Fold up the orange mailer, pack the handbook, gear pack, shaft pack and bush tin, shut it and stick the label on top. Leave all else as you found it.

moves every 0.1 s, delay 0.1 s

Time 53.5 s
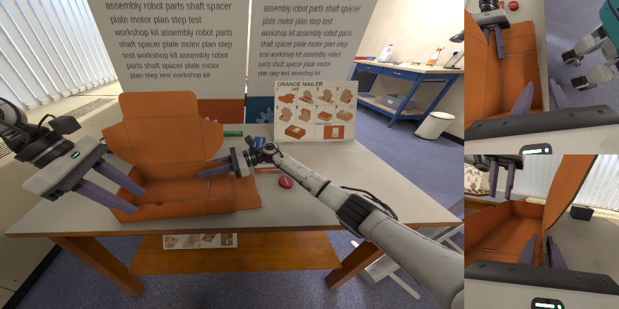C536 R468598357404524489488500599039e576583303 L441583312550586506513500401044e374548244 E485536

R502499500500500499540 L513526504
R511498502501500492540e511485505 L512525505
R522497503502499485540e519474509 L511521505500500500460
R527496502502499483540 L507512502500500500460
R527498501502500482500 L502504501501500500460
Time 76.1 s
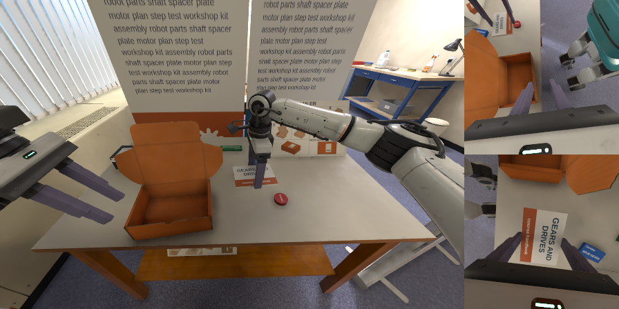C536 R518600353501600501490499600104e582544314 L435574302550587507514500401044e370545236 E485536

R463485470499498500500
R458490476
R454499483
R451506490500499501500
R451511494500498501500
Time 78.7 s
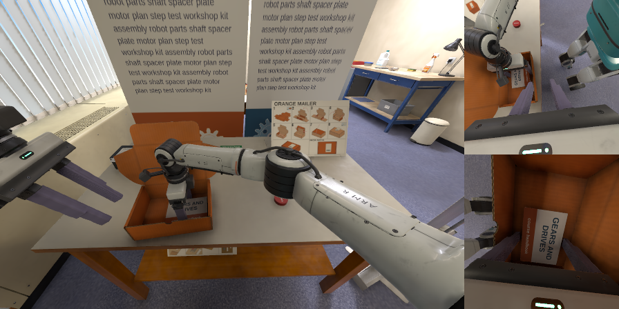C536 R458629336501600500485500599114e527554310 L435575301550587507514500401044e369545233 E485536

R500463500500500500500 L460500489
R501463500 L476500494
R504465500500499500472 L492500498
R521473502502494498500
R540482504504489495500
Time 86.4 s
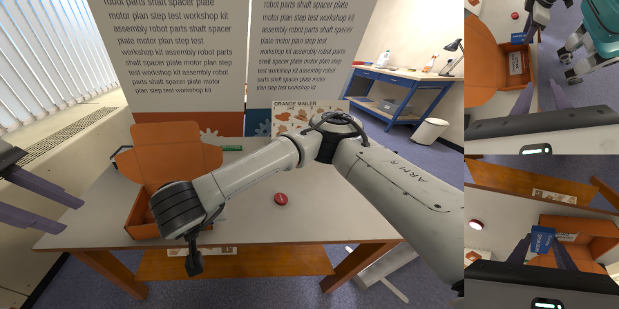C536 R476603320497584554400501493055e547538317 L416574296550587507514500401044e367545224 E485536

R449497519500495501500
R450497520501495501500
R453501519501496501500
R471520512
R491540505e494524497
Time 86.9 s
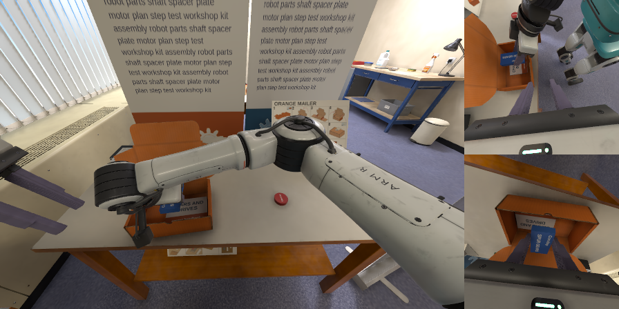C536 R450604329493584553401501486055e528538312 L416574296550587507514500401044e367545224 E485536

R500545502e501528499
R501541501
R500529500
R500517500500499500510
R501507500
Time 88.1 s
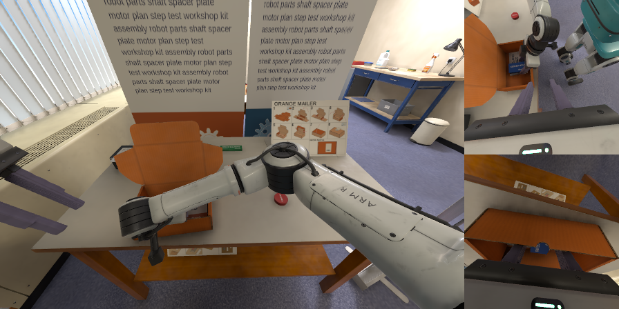C536 R449625330492584554401500485065e526551310 L416574296550587507514500401044e367545224 E485536

R499459501
R500452500
R504456498
R521471494
R538486489
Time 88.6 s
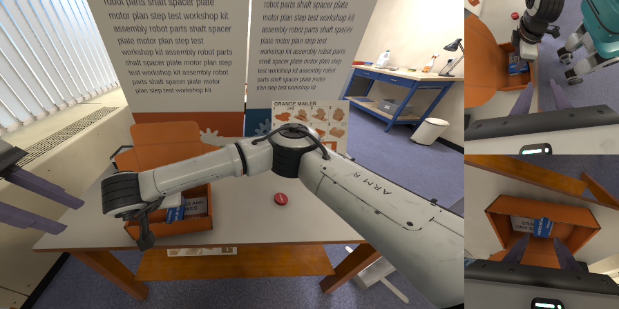C536 R449606330491584554401500485065e528540311 L416574296550586507514500401044e367545224 E485536

R546492487e537498512
R548494486e539497510
R548495486e537495507
R547494486e536497505
R547493486
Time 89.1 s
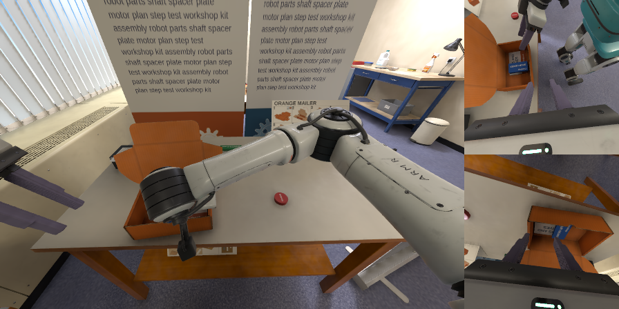C536 R473600323491584554401499484065e548536317 L416574296550586507514500401044e367545224 E485536

R544495487
R527497492
R509500497
hold
R500501500
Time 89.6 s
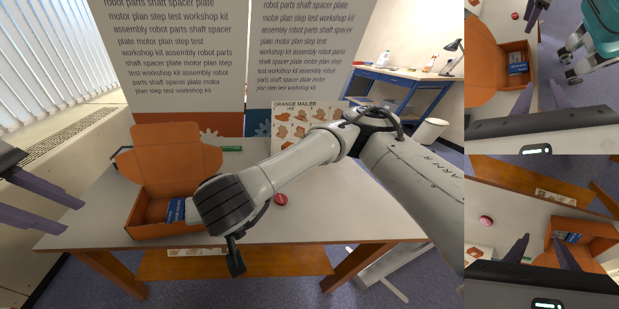C536 R491598317491584554401499485065e562536318 L416575296550586507514500401044e367545224 E485536

B500500501
B501500505
B503500514
B506500524
B509500533
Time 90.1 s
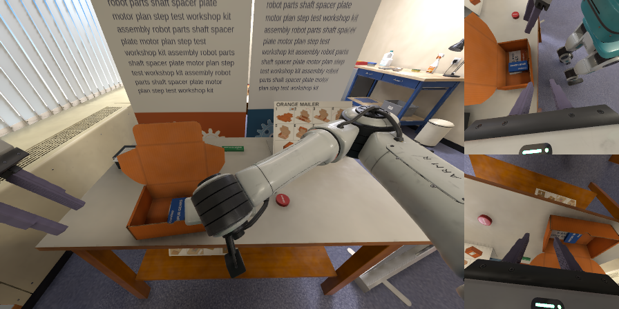C536 R491598317492584554401500485065e561536318 L416575296550587507514500401044e367545224 E485536

L499500500 B511500542
B512501550
R499500500 L499500499 B514501557
B516501563
B518501569
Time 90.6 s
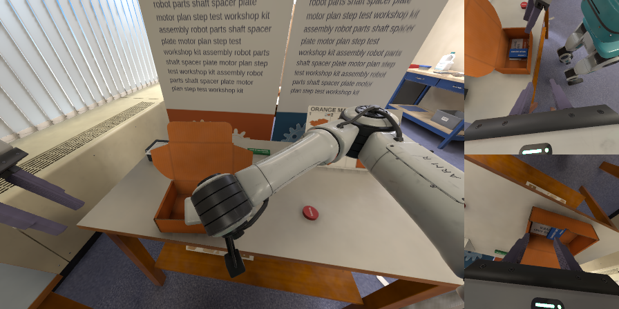C536 R490598318492584554401500485065e561536318 L416575296550587507514500401044e367545224 E485536

B519501573
B519501576
B519502577
B519502578
B519501577
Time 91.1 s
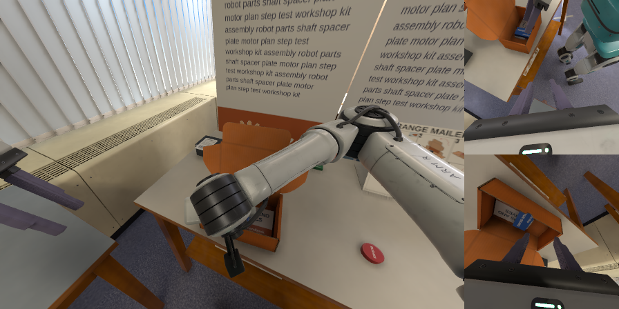C536 R490598317492584554401500485065e561536318 L416575296550587507514500401044e366545224 E485536

B519501575
B518501571
B517501567
B516501561
B514501554
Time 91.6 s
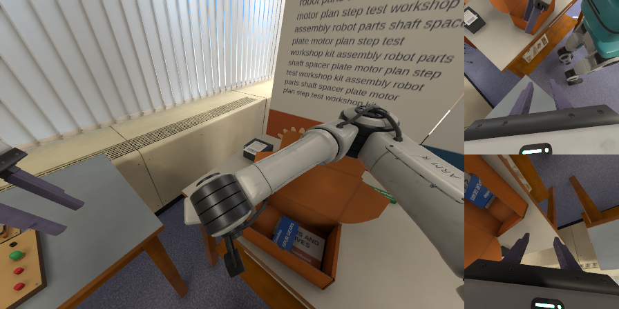C536 R490598317492584554401500485065e561536318 L416575296550586507514500401044e367545224 E485536

B512501547
B510500539
B507500530
R501500500 L501500501 B505500520
B503500510
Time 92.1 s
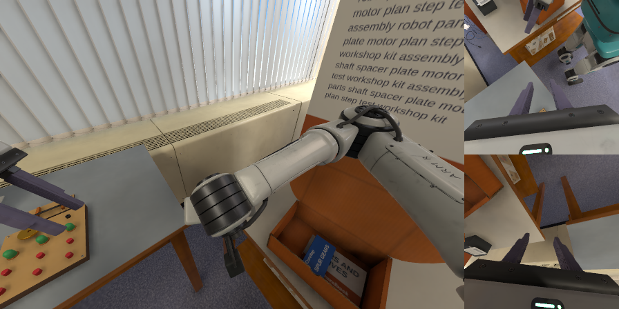C536 R490598317492584554401500485065e561536318 L416575296550586507514500401044e367545224 E485536

R501500500
L501500500
hold
hold
hold
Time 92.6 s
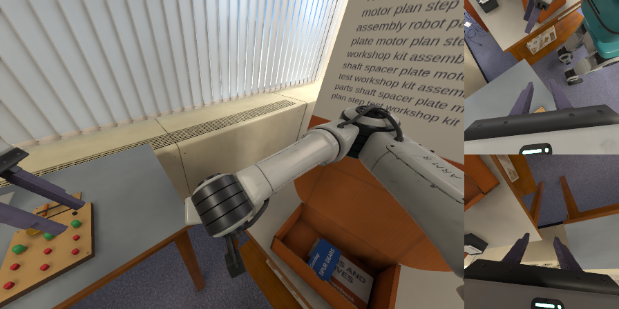C536 R491598317492584554401500485065e562536318 L416575296550587507514500401044e367545224 E485536

E492501
E469505
E436511
E404517
E384520
E379521
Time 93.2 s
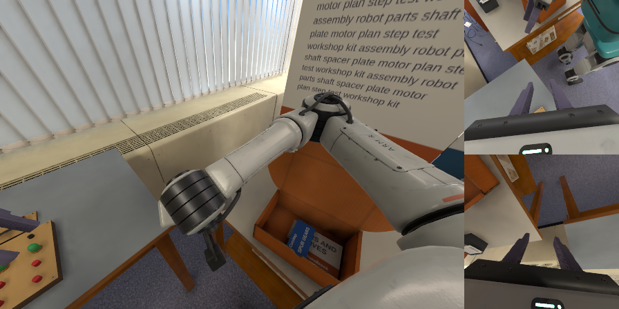C538 R476598315483584552405500469065e546535327 L406574282548587515530500405044e369544202 E475538

E392519
E420514
hold
hold
hold
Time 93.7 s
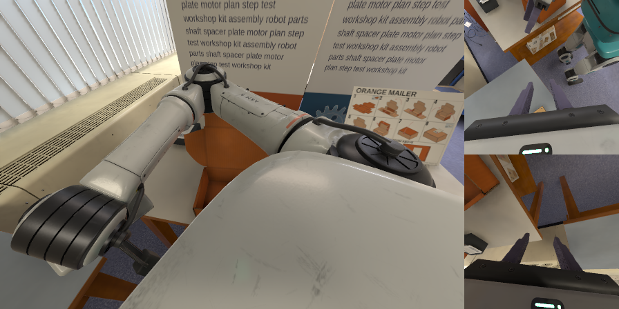C543 R432595288457584533439500421065e484533337 L393572222531587539578500438044e407542135 E441544

hold
hold
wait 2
R493486516498505500505
R486473533497510500500
R484469539496511501500
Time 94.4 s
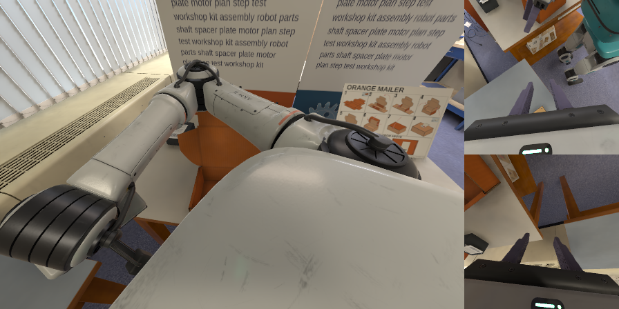C544 R430593290457584533438499422065e483532339 L393572220530586540580500439044e409542134 E440544

R484469538496511501500
R483468538497511501500
R483468538497511500500
R484469538496512500500
R484469537497512501500
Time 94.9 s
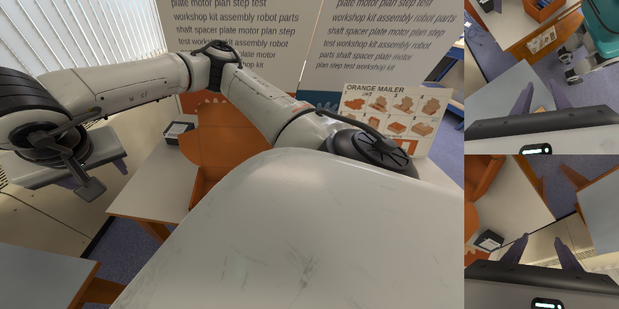C544 R421575311464587535423493437070e493525345 L393572220530586540580500439044e409542133 E440544

R484469538497511501500
R484468538497511501500
R484469538497511501500
R484469537497511502500
R484469538497512502500
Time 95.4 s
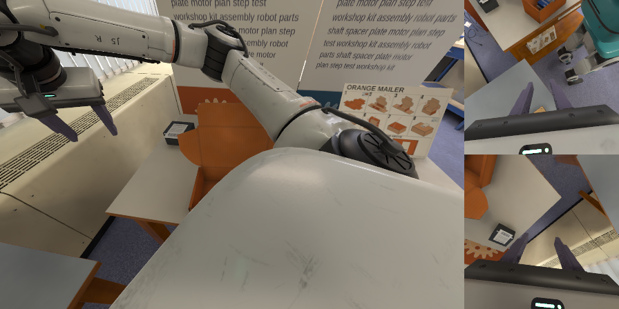C544 R412558332472589535411489456070e494519344 L393572220530587540580500439044e409542133 E440544

R485471535497511501500
R491483521499506501500
R497495507
hold
R500500500501500500500
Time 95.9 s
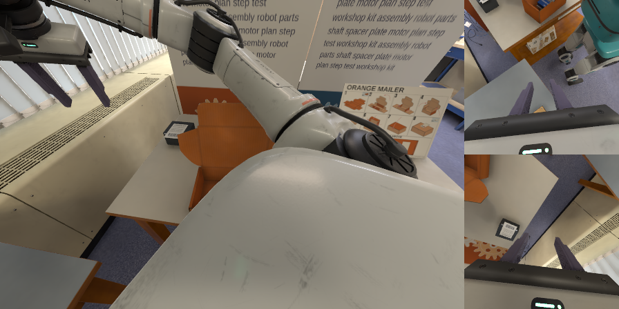C544 R406547346475590535406486470070e490514340 L393572220530587540580500439044e409542133 E440544

hold
hold
R510497517498507500500
R521495533496514501500
R532503533495514501500
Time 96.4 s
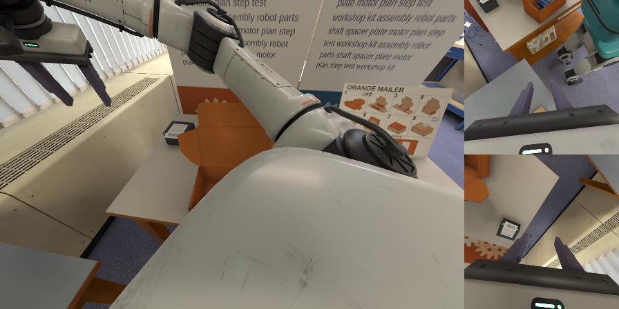C544 R408546349477591536404486475070e491513340 L393572220530586540580500439044e409542134 E440544

R540513525495512501500
R544517520496511500500e538505521
R544517519496511500500e540504518
R544517519496512500500
R545519520496512500500
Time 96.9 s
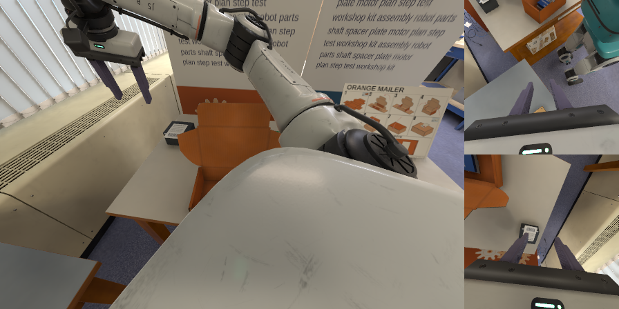C544 R429552364483593533402483500070e510517351 L393572220531586540580500439044e409542133 E440544

R544518520496511500500
R544517520496511500500
R544517520496511500500
R544518520496511500500
R544517520496511500500
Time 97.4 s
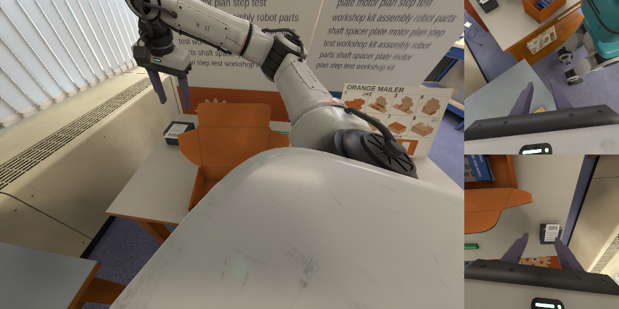C544 R454562375489595529404482522070e531525357 L393572220531586540580500439044e409542133 E440544

R544517520496511500500
R544518520496512500500
R544518519496512500500
R544517519496511500500
R544517520496511500500
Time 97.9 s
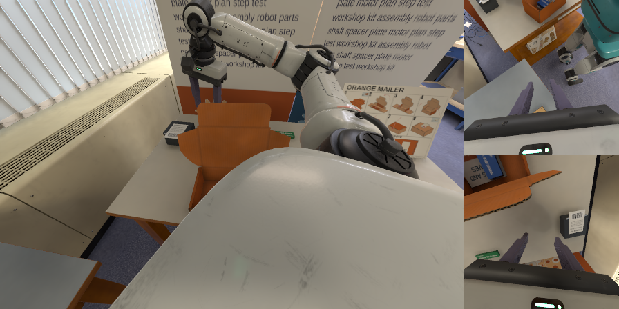C544 R479572386494597523412484544070e552532355 L393572220531586540580500439044e409542133 E440544

R544518520496511500500
R544518520496511500500
R544517520496511500500
R544517520496511500500
R545517520497512500500
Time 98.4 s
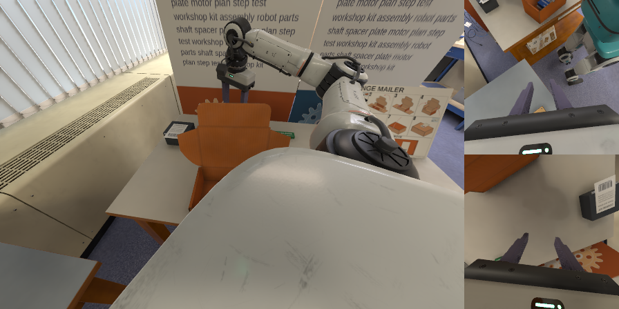C544 R503582398497599516423488563070e567536350 L393572220530586540580500439044e409542133 E440544

R544517520497512500500
R544517520497511500500
R544518520497511500500
R544517520497511500500
R544517520496511500500
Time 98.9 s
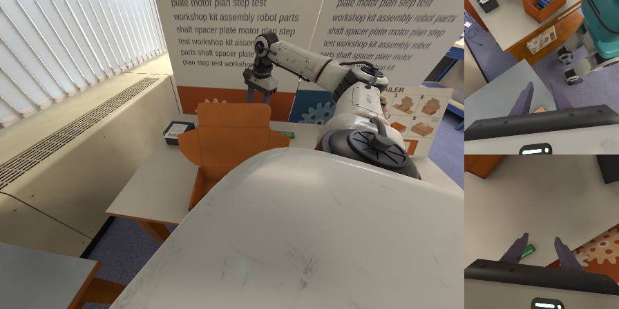C544 R528592409500600509440492579070e576537346 L393572220530586540580500439044e409542133 E440544

R544518520496511500500
R544518520497511500500
R544517520498511500500
R540515519498514500500
R524510512498529500500
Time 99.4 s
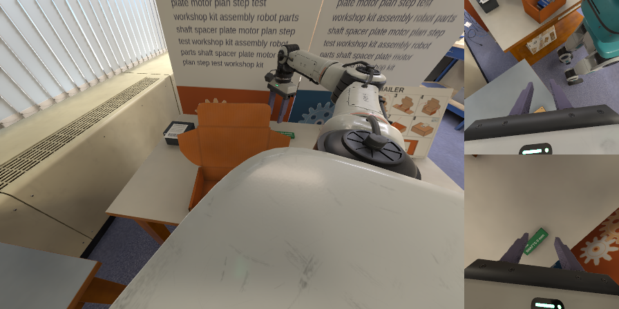C544 R553601420500600501458498591070e574537347 L393572220530586540580500439044e409542133 E440544

R507503504500545499500
R500499501501552499500
R499499500501552500500
R499500501500552500500
R500500501500553500500
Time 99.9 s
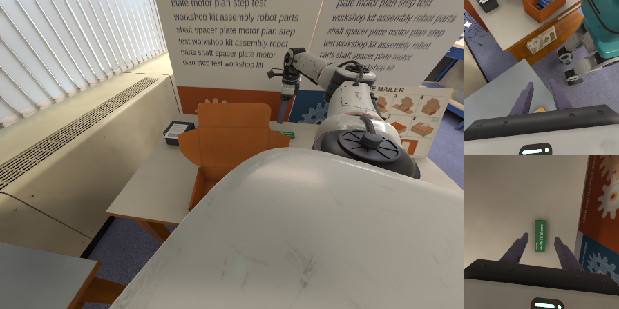C544 R560604423500600500537500593070e571537348 L393572220530587540580500439044e409542133 E440544

R500500500500553500500
R499500500500552500500
R499500500500552500500
R500500500500553500500
R500500500500553500500
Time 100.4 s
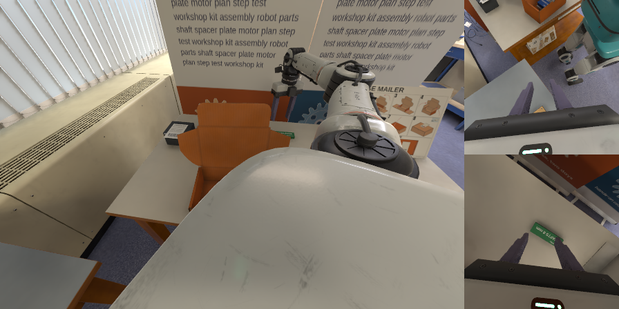C544 R559604423500600500598500518070e570537349 L393572220530587540580500439044e409542133 E440544

R500500500500553500500
R500500500500552500500
R500500500500552500500
R500500500500553500500
R500500500500553500500
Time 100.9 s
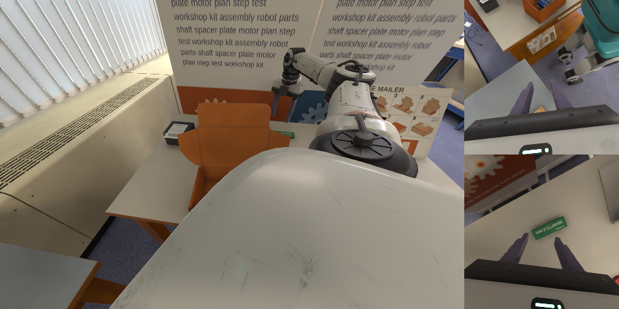C544 R560604423500600500574500432070e571537349 L393572220530587540580500439044e409542133 E440544

R500500500500553500500
R500500500500549500500
R500500500499530500500
hold
R499500500500501500500
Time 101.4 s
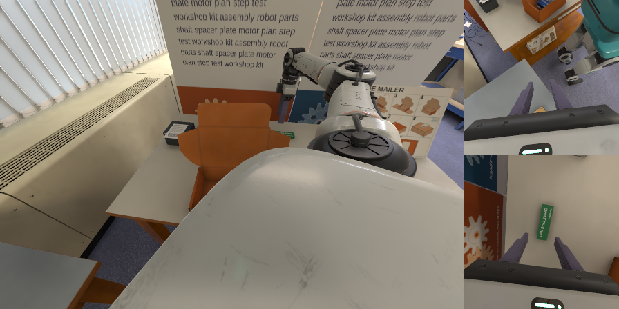C544 R560604423500600500485500401070e570537349 L393572220530587540580500439044e409542133 E440544

hold
hold
R499515499
R499529497
R499533497
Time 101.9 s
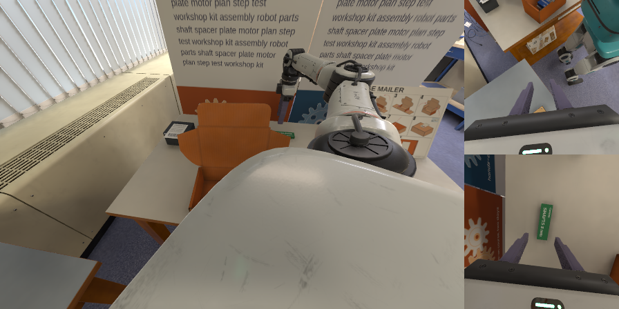C544 R559606423500600500484500401070e570537349 L393572220530586540580500439044e409542133 E440544

R498532498
R498531499
R500529499
R501521500
R500512500
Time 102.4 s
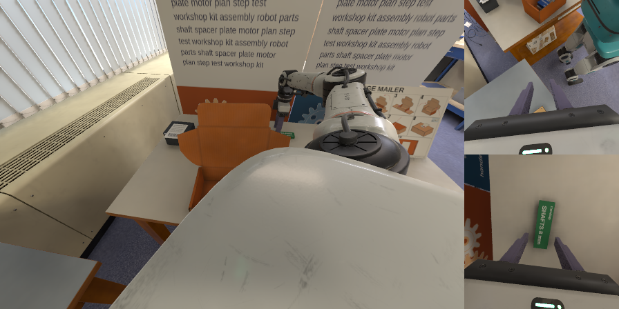C544 R559624422500600499484500401070e569539349 L393572220530586540580500439044e409542133 E440544

R500505500
hold
hold
R500500500500500500460
R500500500500500500460
R500500500500500500460
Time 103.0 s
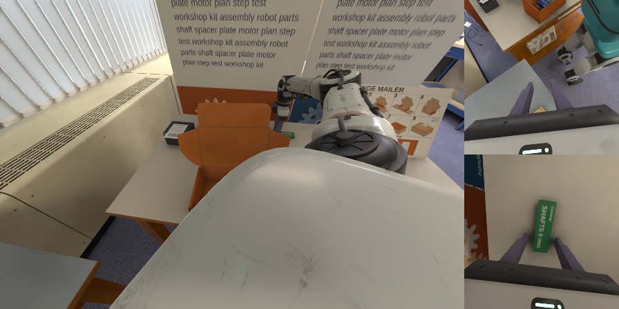C544 R559628422500600500484500401070e568540350 L393572220530587540580500439044e409542133 E440544

R500500500500500500460
R500499500500500500460
R500499500500500500490
R500498500500500500490
R500492500500500500490
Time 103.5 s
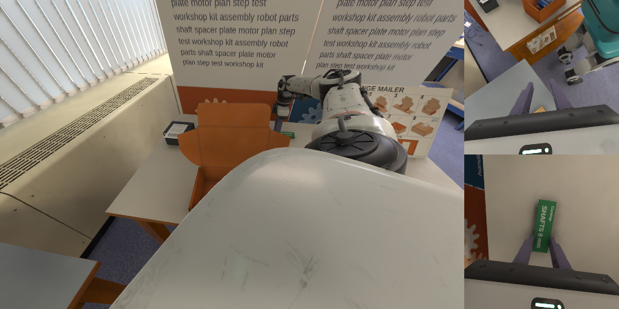C544 R559628422500600500484500401039e568540350 L393572220530587540580500439044e409542133 E440544

R500483500
R500468500
R499459500
R501472500
hold
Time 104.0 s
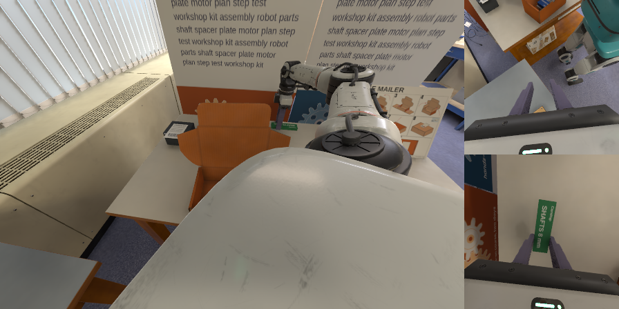C544 R559613422500600500484500401039e571538348 L393572220530587540580500439044e409542133 E440544

R500500500
hold
R498499497
R490500484
R482500469
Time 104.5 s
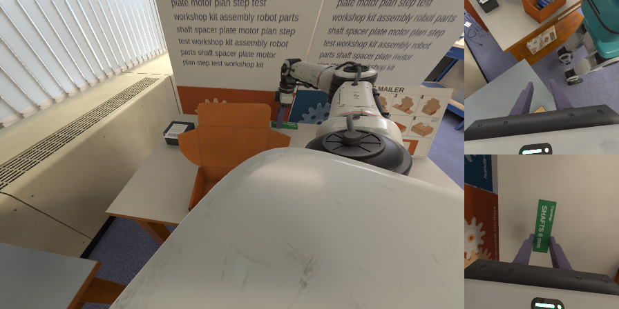C544 R558613420500600500484500401039e572537348 L393572220530587540580500439044e409542133 E440544

R479499461e529492480
R479499462e522495483
R486500477
R496500492
hold
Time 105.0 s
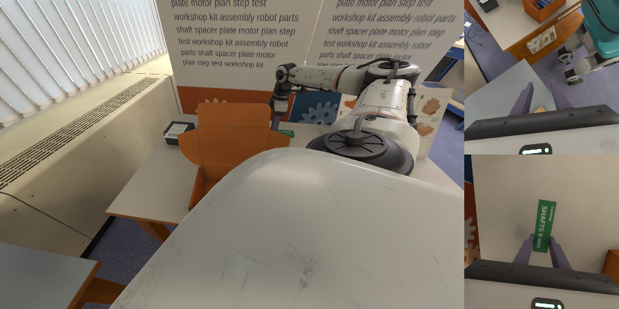C544 R549613404500600500484500401039e584533339 L393572220531587540580500439044e409542133 E440544

hold
B500500499
B500500495
B500500486
B500500475
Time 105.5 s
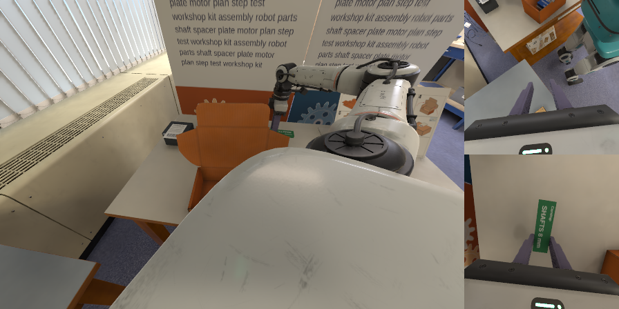C544 R549613404500600500484500401039e583533340 L393572220530586540580500439044e409542133 E440544

R501500500 L500500501 B500500466
B501500457
R501499500 B501500449
R501499500 B501500441
B501500435
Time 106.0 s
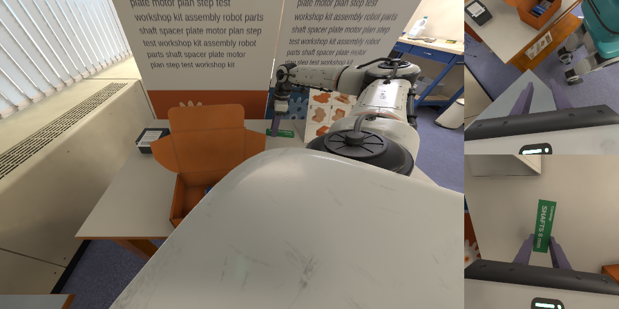C544 R549613404500600500484500401039e582533341 L393572220531586540579500439044e411542131 E440544

R501500500 L501500501 B501500430
L500500501 B501500427
B501500424
R501499499 B500500422
B500500422
